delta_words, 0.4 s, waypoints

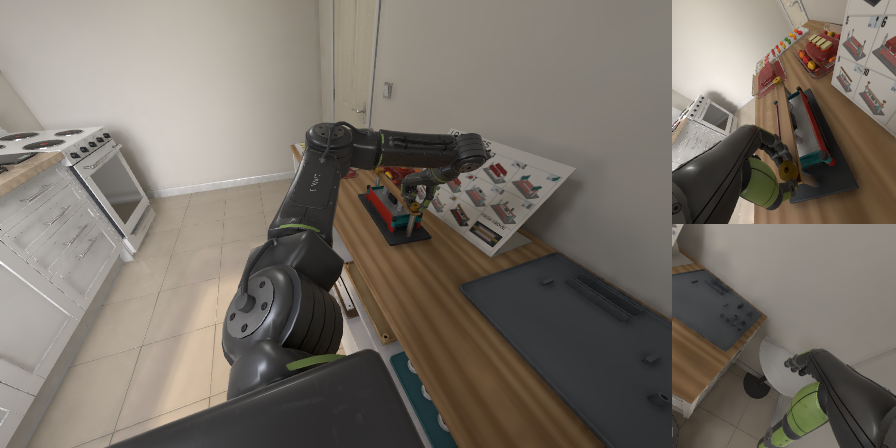R 339 132 -272, 0 100 0, 94 0 33, 96, tips 15 -12 123, 21 106 124, 4 106 125, -12 107 122, -28 104 102. L 240 363 572, -1 100 1, 46 1 -89, 23, tips 15 -28 124, 24 -66 125, 6 -65 125, -10 -40 63, -21 -39 57. Base. Head 71 37. Camera 497, 0 61 80, 100 0 0

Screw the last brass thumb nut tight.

R left 1t500500500i500500500m500500500r500500500l500500500 L away 2 tipnear 1 cw 47 close 15t501487496i499507498m500507498r500500496l500500497 B500500500
